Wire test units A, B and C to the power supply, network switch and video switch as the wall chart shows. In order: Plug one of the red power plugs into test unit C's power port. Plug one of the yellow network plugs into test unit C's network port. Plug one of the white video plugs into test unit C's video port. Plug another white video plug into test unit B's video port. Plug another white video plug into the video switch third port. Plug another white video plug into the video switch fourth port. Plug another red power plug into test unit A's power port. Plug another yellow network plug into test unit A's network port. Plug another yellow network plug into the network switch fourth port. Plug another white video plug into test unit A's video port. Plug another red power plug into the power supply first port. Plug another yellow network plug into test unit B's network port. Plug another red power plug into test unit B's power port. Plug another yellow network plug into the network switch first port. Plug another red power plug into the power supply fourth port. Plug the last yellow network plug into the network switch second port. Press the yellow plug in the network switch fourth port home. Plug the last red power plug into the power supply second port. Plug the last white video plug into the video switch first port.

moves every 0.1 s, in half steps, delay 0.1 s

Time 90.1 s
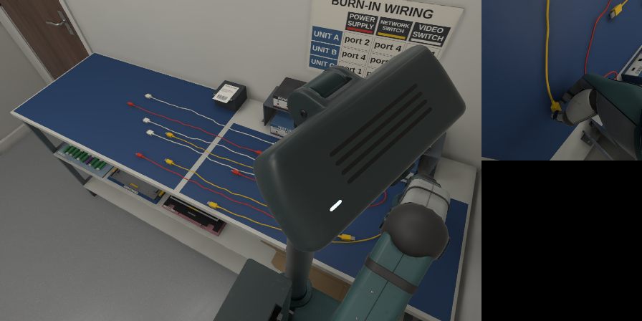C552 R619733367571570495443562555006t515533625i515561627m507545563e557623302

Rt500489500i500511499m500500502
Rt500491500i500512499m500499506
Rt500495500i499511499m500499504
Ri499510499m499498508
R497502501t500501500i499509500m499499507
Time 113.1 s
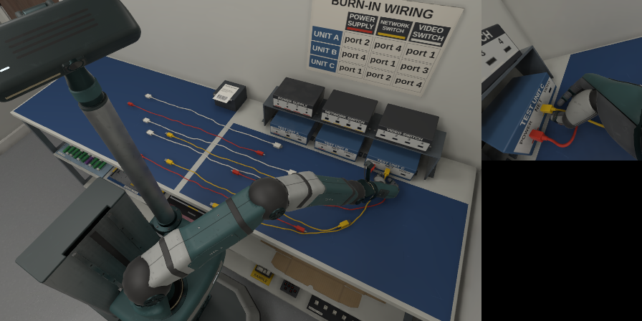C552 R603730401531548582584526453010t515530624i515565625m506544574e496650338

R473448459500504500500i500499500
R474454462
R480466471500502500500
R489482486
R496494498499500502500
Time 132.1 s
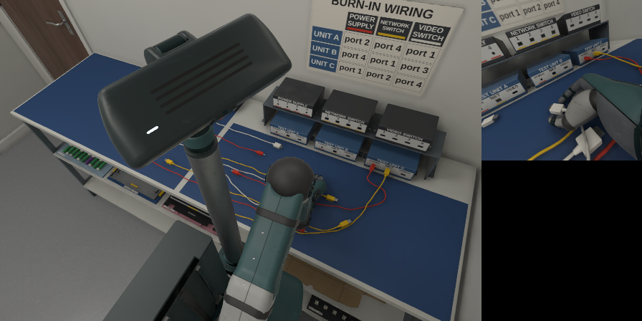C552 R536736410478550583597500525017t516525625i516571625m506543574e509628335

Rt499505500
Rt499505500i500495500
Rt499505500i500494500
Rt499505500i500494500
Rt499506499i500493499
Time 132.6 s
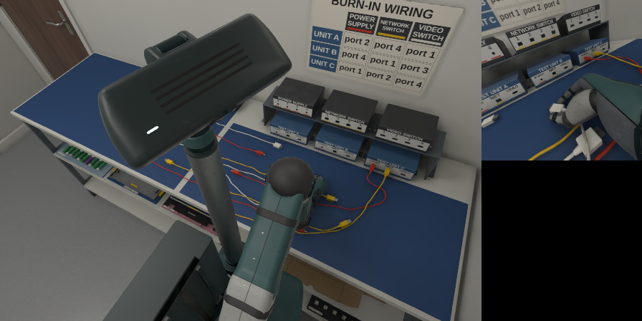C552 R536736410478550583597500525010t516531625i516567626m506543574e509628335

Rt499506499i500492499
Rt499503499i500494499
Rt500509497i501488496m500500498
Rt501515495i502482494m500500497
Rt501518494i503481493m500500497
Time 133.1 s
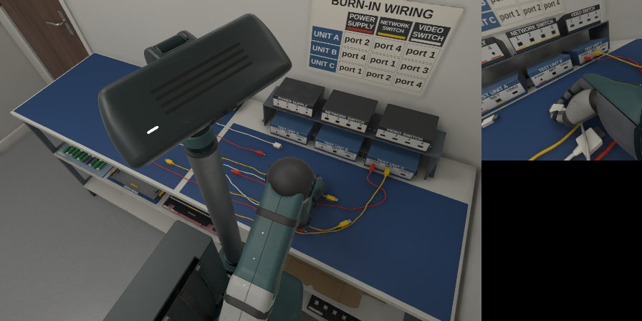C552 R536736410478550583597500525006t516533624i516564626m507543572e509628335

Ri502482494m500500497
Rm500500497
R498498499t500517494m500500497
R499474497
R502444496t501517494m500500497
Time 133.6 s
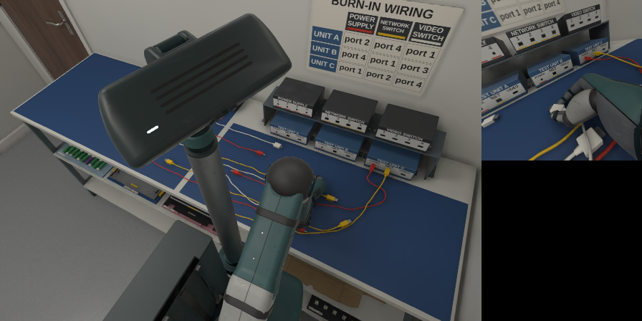C552 R535734410478551583597500526005t516533624i515564625m507544568e508626334

R514416493500502500500t501512496i502487496m500500497
R533410486500506500500t500507498i501492498m500500497
R567436473500514500500m500500497
R597468461500520500500m500501498
R611486454500522500500
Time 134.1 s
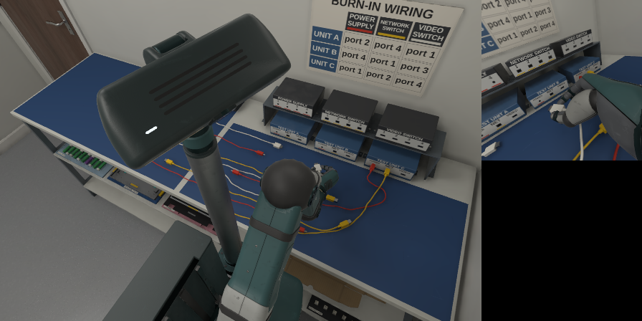C552 R549717404486551585599500516007t515532624i515564626m507544563e508613321

R613490450500524500500t501510497i502490497
R613490446500524500500t501512497i502488497
R611490440501524498500t501514496i502486496
R607490434501524498500t501515495i502485495
R605490429500524500500t502517494i503483494
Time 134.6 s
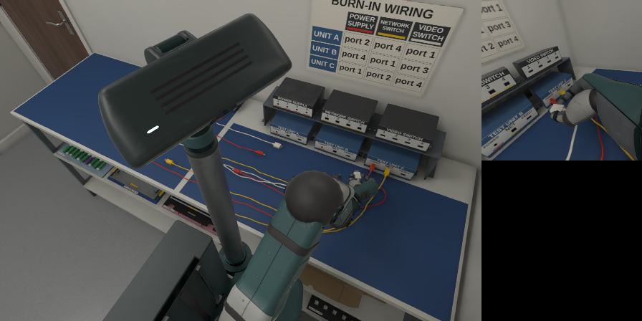C552 R579714389505550586600500494006t515533624i515564626m507545563e518613313

R601488427500522500500i503482494
R593490430500520500500i503483494
R577492441501518498500
R557494456501512498500
R531496475500508500500t501515495i502485495
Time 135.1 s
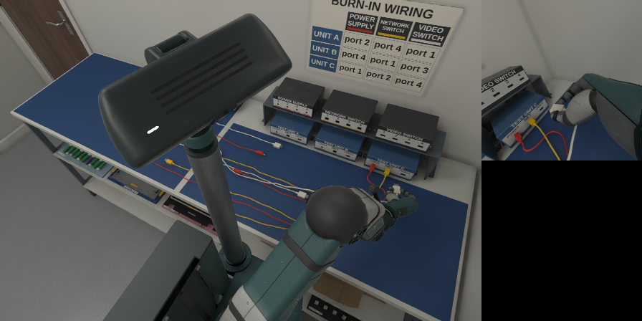C552 R601712375519550585598500478006t516533624i516563625m507545563e524614307

R511498490t500509497i501491497m500501499
Rt501508498i501492498
R501500498
Ri501492498
Rt500509498m500500501
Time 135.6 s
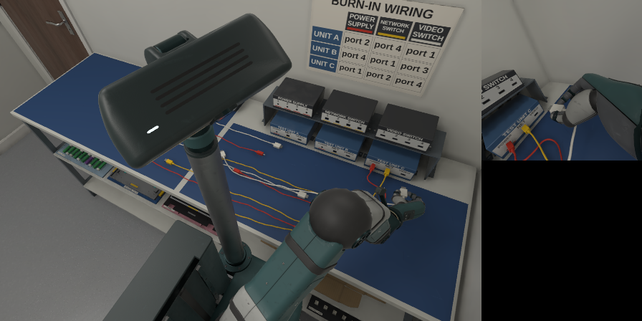C552 R604711372520550584597501476008t516532624i515564625m507545562e526614306

hold
hold
hold
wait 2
B497500500
B488500499
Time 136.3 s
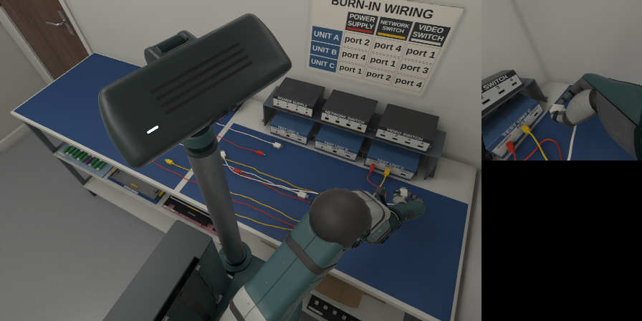C552 R604711372520550584597500476008t516532625i515564625m507545563e526614306

B476500499
B464500498
B453500497
B445500496
B440500496
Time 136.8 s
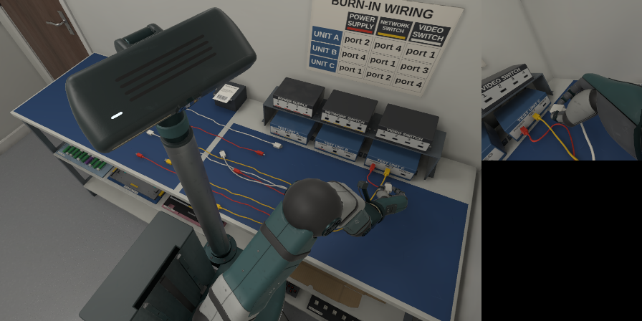C552 R591711379521550584597501476007t515532625i515564625m507545563e512614313

B438500496
B437500496
B441500496
B447500496
B455500497
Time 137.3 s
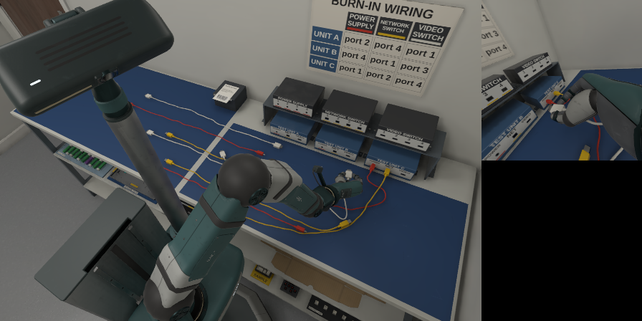C552 R560711395522550584597500474007t515532625i515564625m507545563e479614331

B465500497
B478500498
B490500499
hold
hold
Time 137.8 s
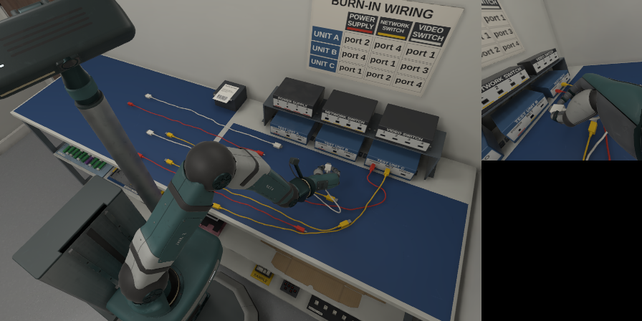C552 R550711401523550584596500473007t515532625i515564625m507545563e470614336

hold
hold
hold
hold
hold
hold
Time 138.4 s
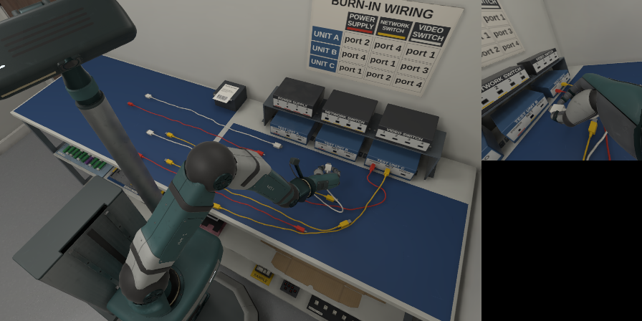C552 R550711401523550584596500474007t515532625i515564625m507545563e470614336

hold
R528502495500504500500
R563506491502508501500
R594510488501512503500
R611512482501512503500t501510497
R619512479502514501500t502512496i502489497
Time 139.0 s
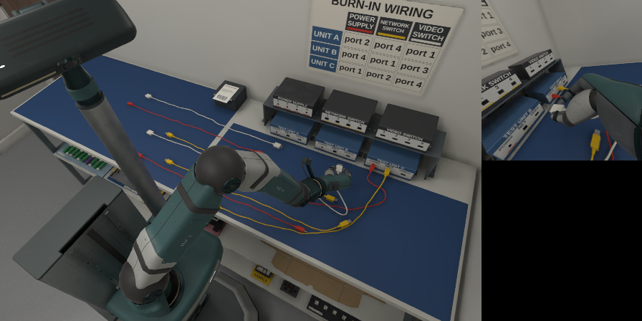C552 R565713400527550583595502468007t515532625i515564625m507545563e478621336

R623514477502514501500t502513496i502488497
R625514476501512503500t502514495i502486496
R623514475502512501500t501516495i502484495
R622520474502512501500t502517494i503482494
R615532475502510501500
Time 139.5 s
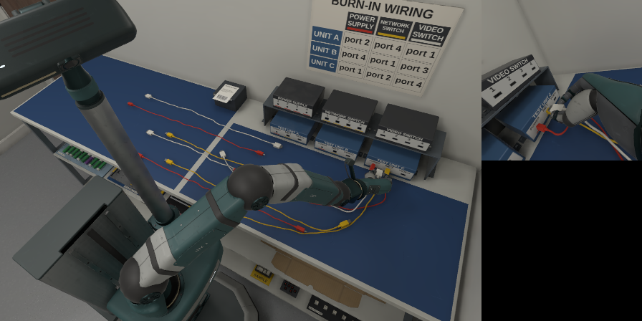C552 R595716396535549580591504458006t516534624i515564626m507545563e489635336

R580554488
R544568500t501517494
R526552516
R522528523500498500500
R512510517
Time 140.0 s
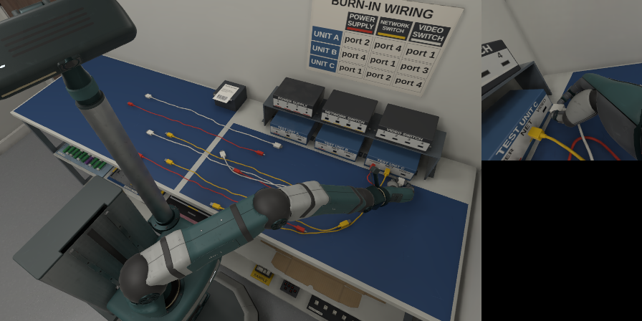C552 R614730396538549579589505454006t516534624i515564626m507545563e498660336

Rt501514495i502485495
R501500498501500498500t501512496i502486496m500500499
Rt500507498i501491498
hold
hold
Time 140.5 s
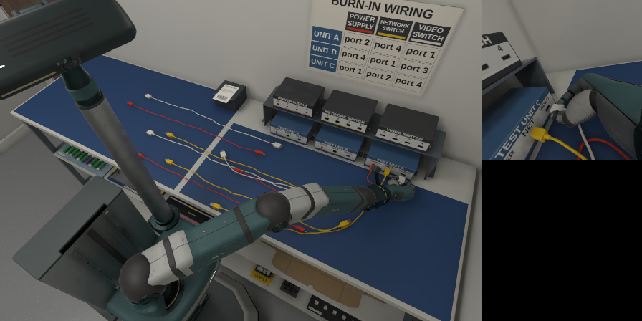C552 R616731398537549579589505455007t516533624i515564626m507545562e499665337

R502500501498498495500m500500501
R504502502495496491500
R504504502496498494500
R503500503
R503498503
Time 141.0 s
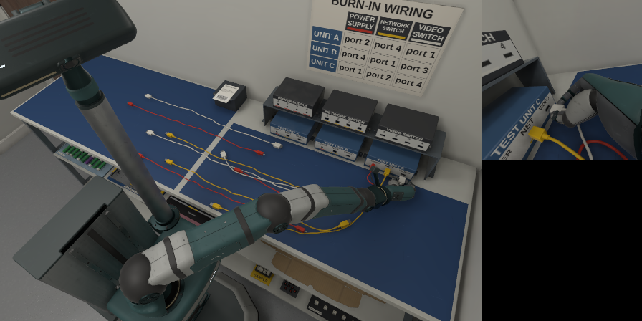C552 R616732398538549578590500456007t516533624i515564626m507545563e499666337

R502498505500500500500
R504500506
R504500506t500510497
Rt501512497i502489497
Rt502514496i502488496
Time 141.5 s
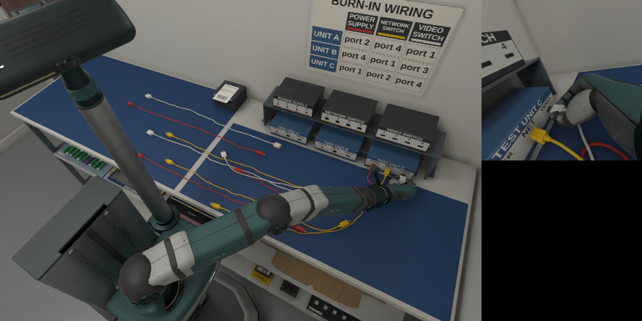C552 R617731399538549579590500457007t515532624i515563626m507545563e499668338

Rt502515496i502486496
Rt502517494i502485495
Rt503519494i503484495
R501500503
R500500500t503518494
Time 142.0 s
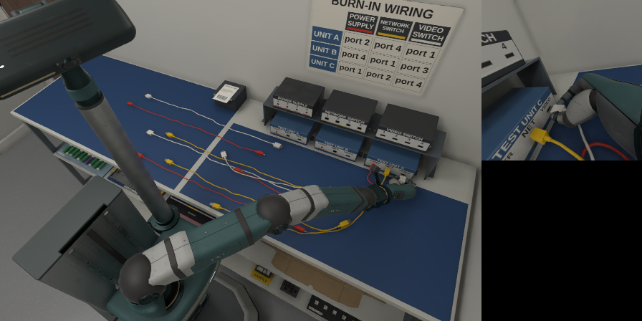C552 R617731399538549579590500457007t515533624i515563625m507545563e499668338

R500500500
R500500500
R498500499
R497500497t502517494i502485495
R496500494t502512497i501490497m500500499
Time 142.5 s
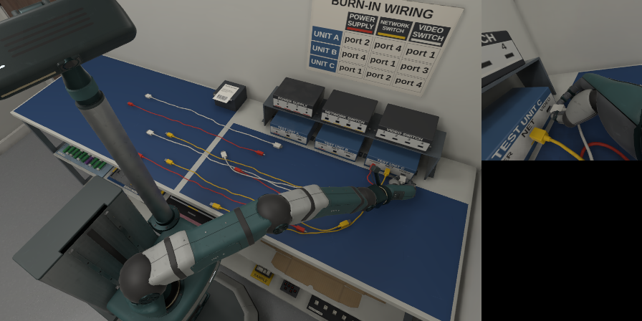C552 R617732399538549578590500457007t516533624i516563626m507545563e499667337

R497500492t501509498i500493498
R498498495
Ri501492498
Rm500500501
hold
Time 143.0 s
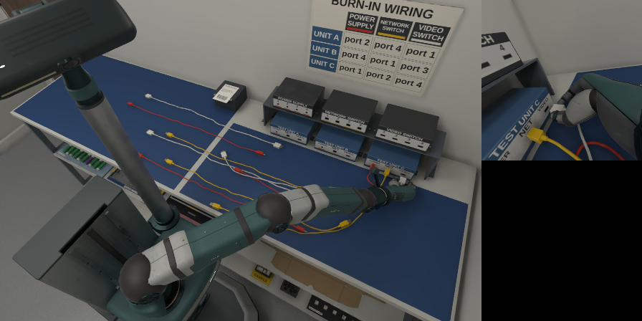C552 R616731397538549578590500456007t516533625i515564626m507545563e499665337

R499500502
R498500505503500499500
R497500507504500495500
R498500505
R500500504
R502500505
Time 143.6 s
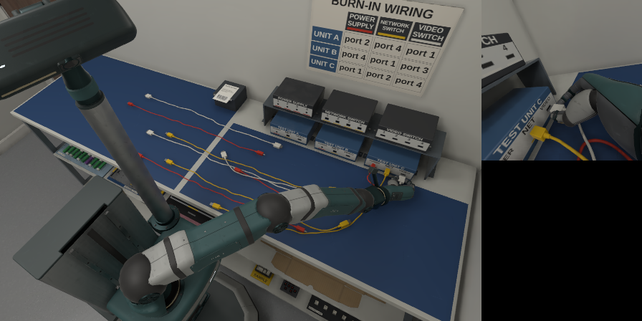C552 R616731399539547579590499456007t516533625i515564626m507545563e499666337

hold
R503500503
R504500506500500500500
Ri501491497
Rt501511497i502489497
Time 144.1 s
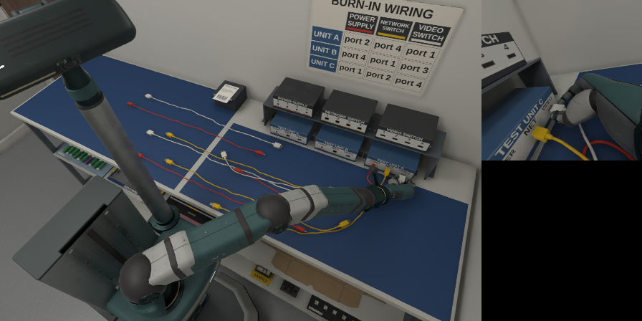C552 R617731400539547579590499457007t516533624i515564626m507545563e499668338

Rt501513496i502487497
Rt501515495i502486496
Rt502517494i503483495
R502500505t503525490i505474490
R501500507t503528488i505472488
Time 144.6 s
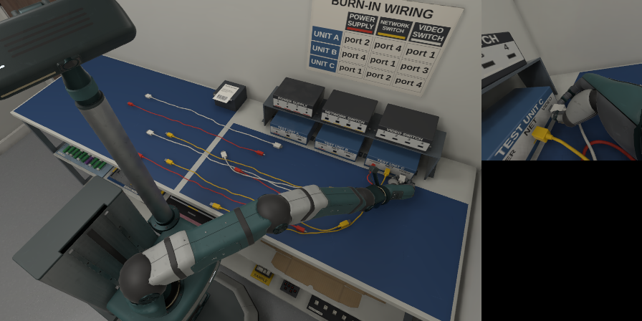C552 R617731400539547579590499457006t515534624i516564626m507545563e499668338

R501500512i502471487
R501496518501498498500t504527489i498471487
R501500518
R501502516
R501504518
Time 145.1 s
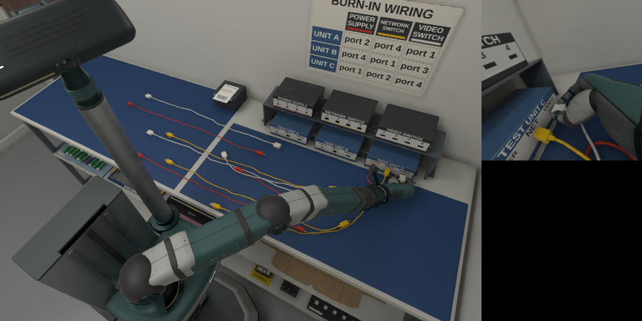C552 R617731400539546580590499457005t514534624i515564626m507545563e499669338

R501502518500498500500
R500502520
R501504522t507527488i505472488
R501504522t504527489i505471488
R497504521
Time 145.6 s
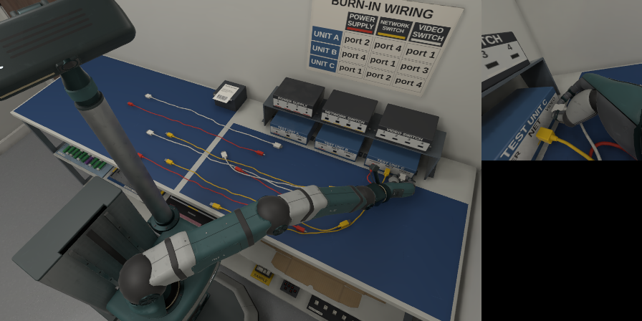C552 R618731402538546580590499457005t515535624i517564626m507545563e499671338

R497500516
R499500513
R500500511
hold
hold
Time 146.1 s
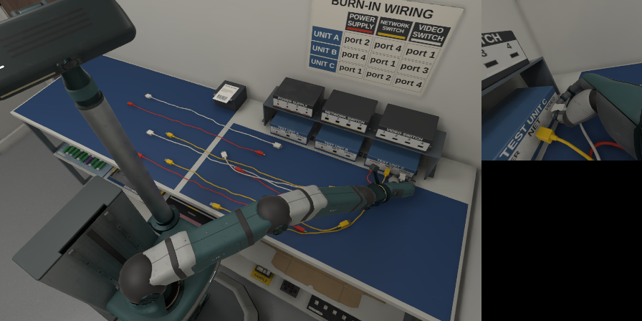C552 R617731401538546580590499457005t515535624i517564626m507545563e499670338

R499500508t502517494i501481494
R499500502500500500500t500503499i500497499
R500500500t500498500i501502500
Rt500497500i501504500
R499498502t500494500i500505500m500499502
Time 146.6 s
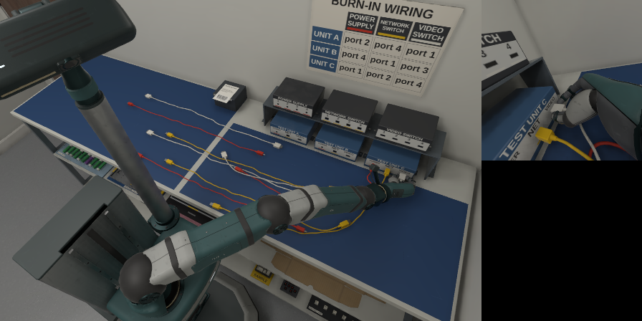C552 R617731401538546580590499457010t515532624i517567626m507545563e499670338

R497492497t500493500i499504500m500499505
R492476488500502500500t500495500i498500500m499500506
R487460476m499500506
R477450463500504500500m500500505
R472446456500504500500m500500502
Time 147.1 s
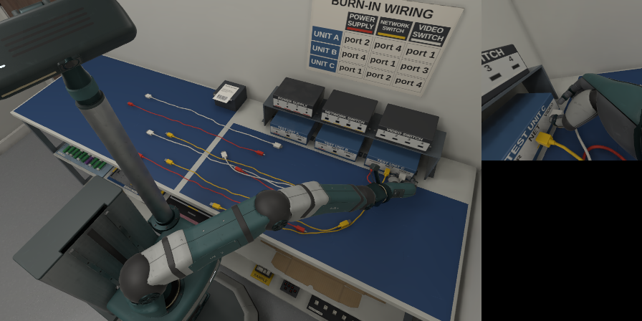C552 R615725397540546579590499456016t515526624i515569626m506544570e498662337

R474452462m500500502
R479464473500502500500m500500502
R490482489
hold
R500500500m500499501
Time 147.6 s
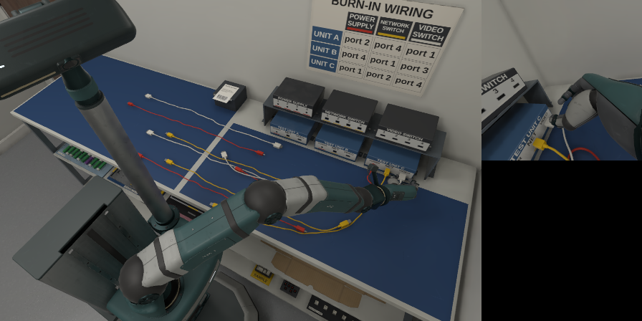C552 R611716390542546579589499454016t515525624i515568626m506544573e495645333

hold
R497498503497498501500t501499500i500501499
R477498521488492501500
R452498542480484500500i500501500
R430496563470476499500
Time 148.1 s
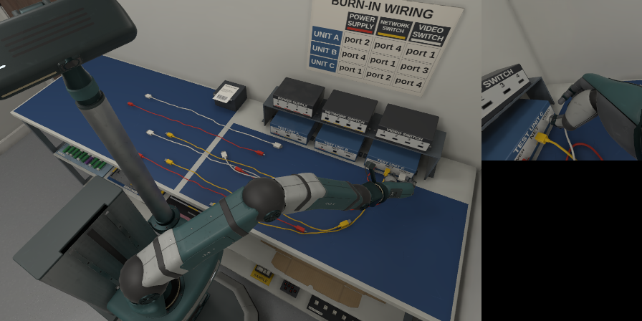C552 R607716393538551577590497457017t515525624i515569625m506543574e494644334

R414496577462468501500
R407496583459464499500
R404496586459462499500
R401496587460460497500
R398498583460458497500
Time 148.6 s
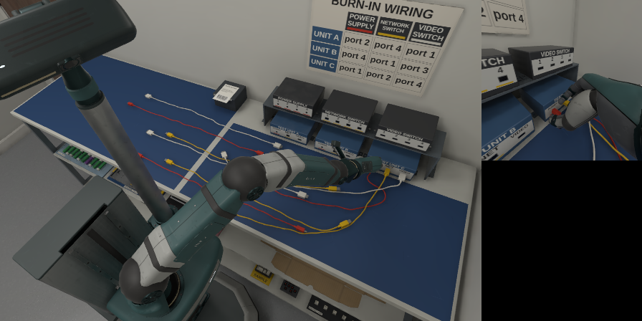C552 R580716415515578561599485495017t515524624i515569626m506543574e483631343

R396498580460456495500
R393498576461456493500
R388498572463454494500
R385500569463452494500
R383500563462450492500
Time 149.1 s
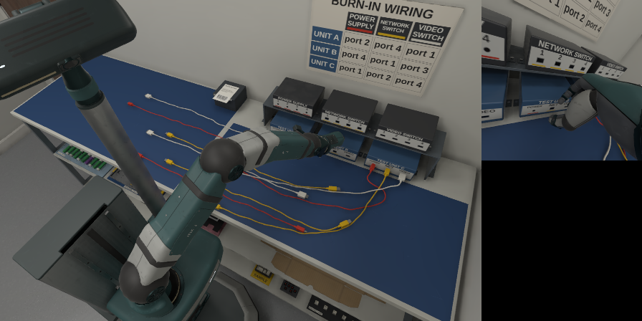C552 R553717432501594535591485538017t515524624i515569626m506543574e474626349

R380500560464448492500
R381500558467446491500
R385504555469448490500
R410516543476460494500
R441524528484474497500
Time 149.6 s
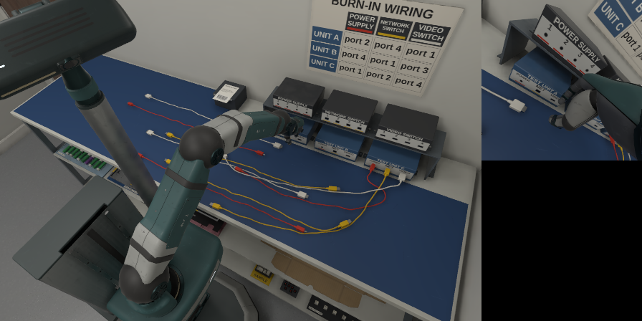C552 R521719446502600502559498581017t515524624i515569626m506543574e461623358

R471518515492486499500
hold
hold
hold
R483522514502500501500
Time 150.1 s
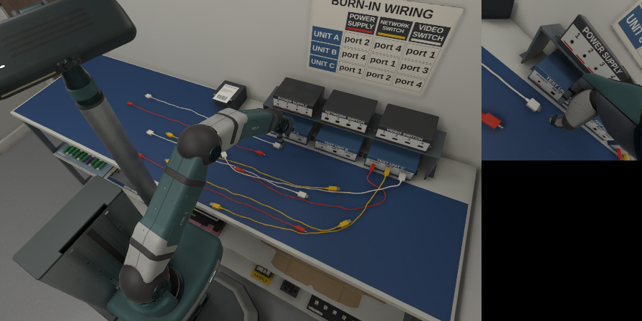C552 R518721447502600498554500584017t515524624i515569626m506543574e460624359

R466544526503498503500
R464554530
R471552524501498503500
R483544514
R494532504
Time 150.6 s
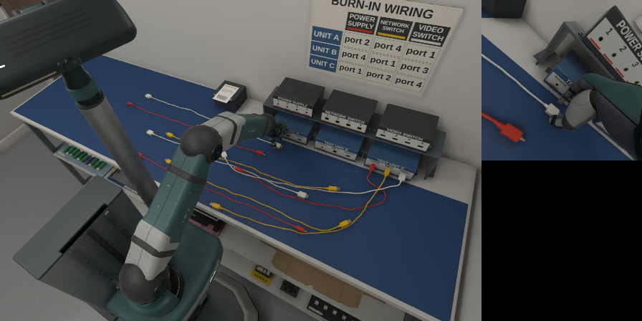C552 R510733454500600499552501585017t515524624i515569626m506543574e460630365

R498516499
hold
R498504499500500500500
hold
Rt500505500i500495500
hold
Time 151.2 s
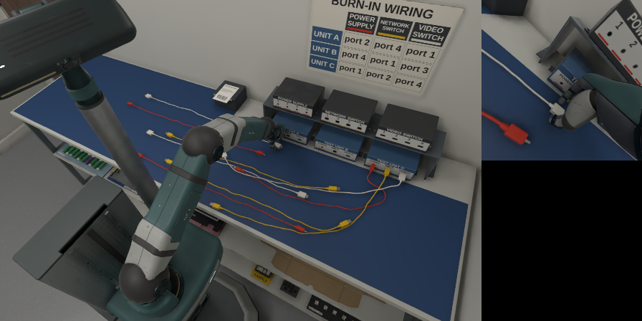C552 R510735454500600500553500585017t515524624i515569625m506543574e460632366

Ri500494500
Rt500504500i501493499
Rt500504500i501492499
Ri501492499
Rt499499500i500495500
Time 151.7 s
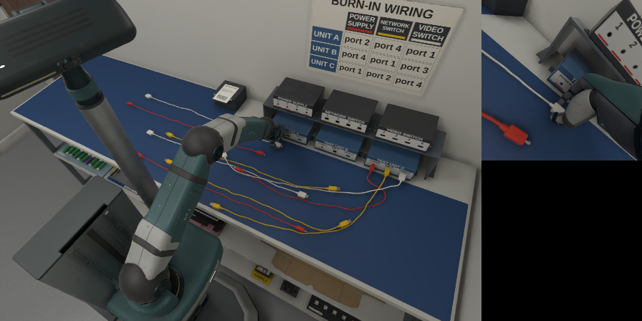C552 R510735454500600500552499585009t516531624i515565626m506543574e460632366

Rt500505499i501493498
Rt501511497i502487496m500500497
Rt502516495i503483494
Rm500500497
Rt501515495i502483494m500500497
R499500497m500500497
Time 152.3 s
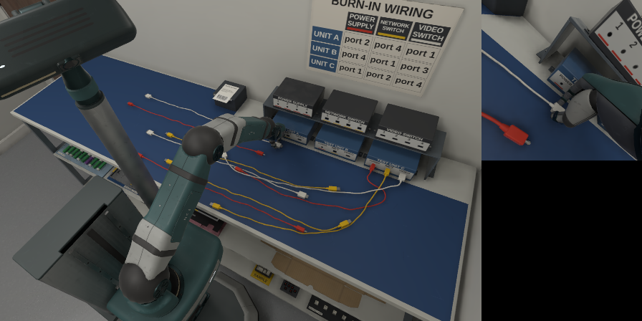C552 R510735454500600500552499585006t516533624i515563626m507543571e460632366

R499480497m500500497
R501460498m500500497
R501466498
R501486498i503484495m500500497
hold
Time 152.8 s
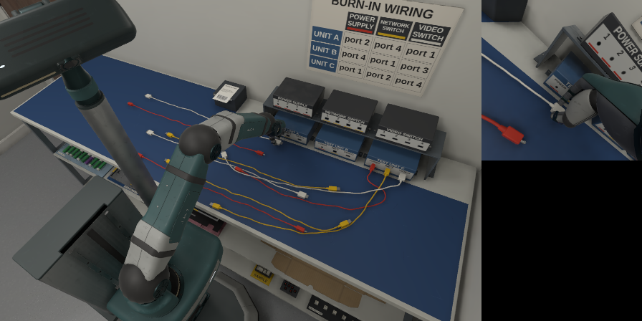C552 R510730454500600500552500585006t515532624i515563625m507544567e459629364

hold
Rm500501498
hold
R500482500
R500452500
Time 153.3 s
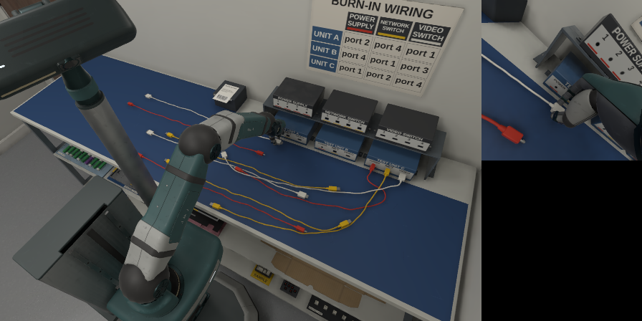C552 R510730454500600500552500585006t515533624i516563626m507544564e459629364

R495438491489484495500
R490450478469458486500
R487470470457438483500
R485488465453430483500
R483500459454424486500
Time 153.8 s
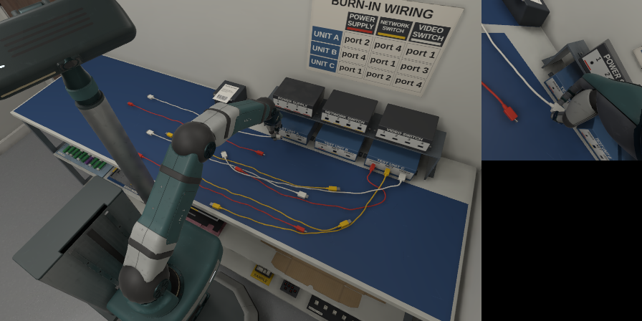C552 R509717448514597479522518596006t516533624i516563626m507545563e456624362

R482504457457422489500
R484502458459420493500
R485502456460418497500
R484504453462418501500
R485504451464418506500
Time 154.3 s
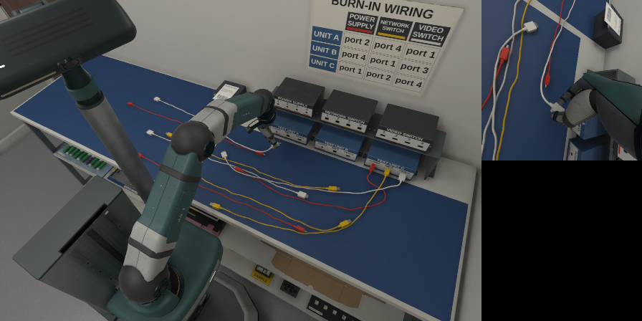C552 R506717437542584466463550578006t516533624i516563626m507545563e456625363

R487502450467416509500
R488502449469416515500
R490510449472420518500t502515495
R491528452475424522500
R496548470483444519500
